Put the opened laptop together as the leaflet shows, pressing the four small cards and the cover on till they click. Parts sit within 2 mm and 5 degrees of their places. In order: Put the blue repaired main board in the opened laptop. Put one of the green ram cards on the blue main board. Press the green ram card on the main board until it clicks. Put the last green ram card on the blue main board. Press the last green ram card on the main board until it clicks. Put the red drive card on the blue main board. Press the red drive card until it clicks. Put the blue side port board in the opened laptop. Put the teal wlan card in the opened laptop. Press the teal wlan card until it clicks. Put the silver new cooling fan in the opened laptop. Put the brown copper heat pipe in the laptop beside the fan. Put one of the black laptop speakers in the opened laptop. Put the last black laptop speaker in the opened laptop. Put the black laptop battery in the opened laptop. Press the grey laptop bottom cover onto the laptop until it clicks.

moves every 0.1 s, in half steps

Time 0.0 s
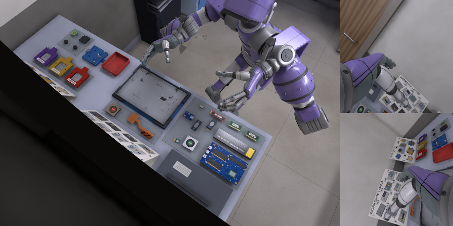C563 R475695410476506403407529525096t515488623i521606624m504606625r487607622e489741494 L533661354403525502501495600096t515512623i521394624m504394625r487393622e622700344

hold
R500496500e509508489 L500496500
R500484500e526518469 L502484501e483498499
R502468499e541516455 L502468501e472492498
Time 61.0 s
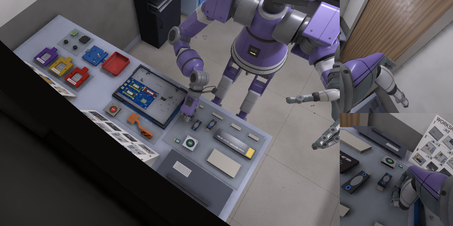C563 R515769378508599493443498418004t518533607i518561608m506543574r490540566e501729474 L573627310409524467465495593096t515512623i521394624m504394625r487393622e644679335

Ri500495500
Rt500499500i500499500
Rt500500498i500498498m500500499
Rt500502498i500497498m500500497r500500497
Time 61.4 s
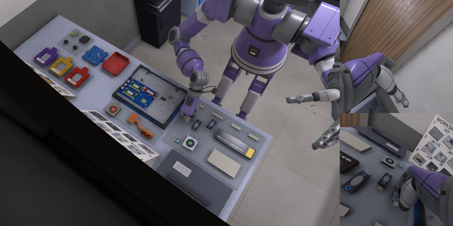C563 R515769378508599493443498418003t518532606i518558607m506543573r490540566e501728474 L573627310409524467465495593096t515512623i521394624m504394625r487393622e644679335

hold
Rt501504499i501496499m500500497r500500497
Rt500504498i501495498m500500497r500500497
Rt500505498i501494498m500500497
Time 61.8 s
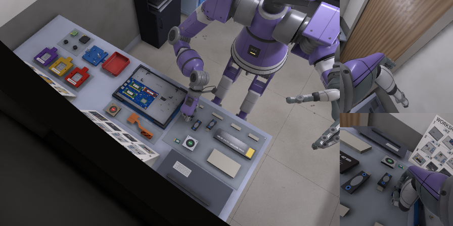C563 R515769378508599493443498418003t518533606i519558608m507543569r490540561e501728474 L573627310409524467465495593096t515512623i521394624m504394625r487393622e644679335

Rt500506497i501493497m500500497r500500497
R500500500
R500488500m500500497r500501497
R497472503
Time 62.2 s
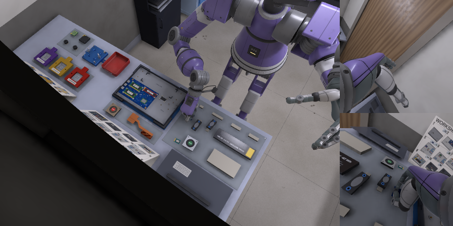C563 R515767379508599493443498418003t518533606i518558608m507543566r490541558e501728474 L573627310409524467465495593096t515512623i521394624m504394625r487393622e644679335

R484452511
R467440524m500501498r500501499
R442458544
R421484559
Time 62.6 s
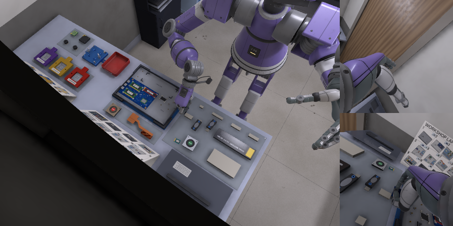C563 R506757386508599492443498418003t518533606i518558608m507544564r490542557e494722479 L573627309409524467465495593096t515512623i521394624m504394625r487393622e644679335

R423510558500502500500m500501499r500501499e462432576
R437528548
R462534528
R490530509
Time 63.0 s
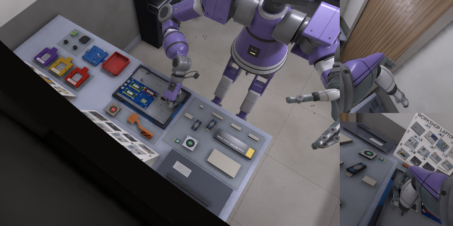C563 R495763395508599492443498418003t518533606i518558608m507545563r490543556e489711493 L573627310409524467465495593096t515512623i521394624m504394625r487393622e644679335

R500518500
R502508499
hold
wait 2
R500502500
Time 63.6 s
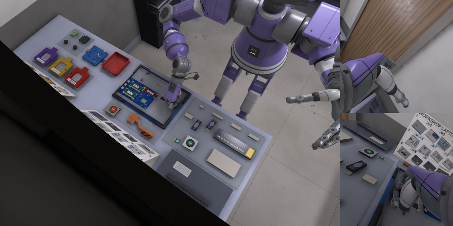C563 R495765395508599492443498418003t518533606i518558608m507545563r490543556e490712493 L573627310409524467465495593096t515512623i521394624m504394625r487393622e644679335

R500506500500498500500
R500510500
R500512500
R500510500
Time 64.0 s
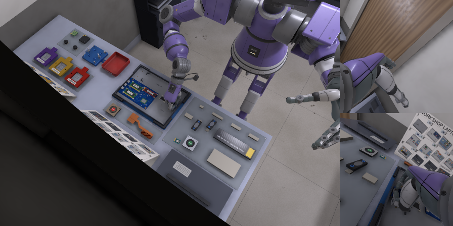C563 R495766395508599493443498418003t518533606i518558608m507545563r490543556e490712493 L573627310409524467465495593096t515512623i521394624m504394625r487393622e644679335

R500508500
hold
hold
hold
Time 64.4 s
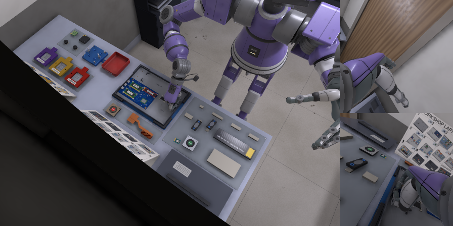C563 R495768395508599492443498418003t518533606i518558608m507545563r490543556e491713493 L573627310409524467465495593096t515512623i521394624m504394625r487393622e644679335

Rt500503499i500496498
R500498500t499500500i500499500
Rt500499500i500501500
R498496501t500498500i500502500
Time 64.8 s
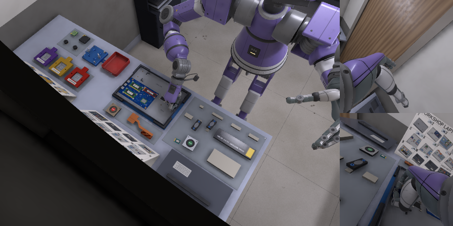C563 R495767395508599492443498418004t517533607i518559608m507545563r490543556e491713493 L573627310409524467465495593096t515512623i521394624m504394625r487393622e644679335

R500486500t501497500i500503500
R501474496t500493500i499509500m500499505r500498504
R500460479498498494500t500492501i499510500m500498507r500497506
R498454459494496487500t499495500i499507499m500498508r500498507
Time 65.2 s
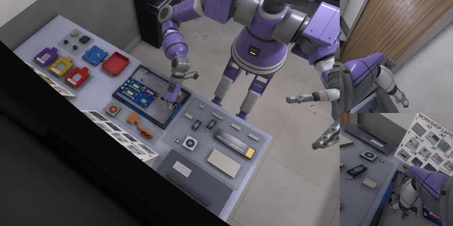C563 R495761391511599491444499417016t517525607i517568608m507543569r490540561e489711491 L573627310409524467465495593096t515512623i521394624m504394625r487393622e644679335

R499464432488494481500m500500506r500500506
R498478409486494475500r500500504
R499490398487494477500m500501502
R502498399491492484500
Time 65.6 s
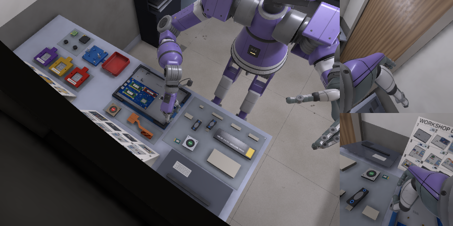C563 R495756371527595483448500415018t517524607i517570607m507544573r490540566e488716478 L573627310409524467464495593096t515512623i521394624m504394625r487393622e644679335

R504506399495492491500
R502512401497494497500
R504526415498496501500
R504538434501496502500
